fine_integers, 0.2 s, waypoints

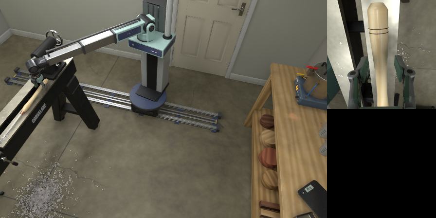R 868 -496 25, -3 -16 -99, -20 97 -15, 51. Base. Camera 1646 847 1381, -58 -23 -78, -42 90 5
86797,-49571,2513,3028,-30713,2486,5125,0,0,0

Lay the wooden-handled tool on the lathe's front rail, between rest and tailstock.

86508,-44734,6277,3034,-30710,2484,5123,-1,3,1
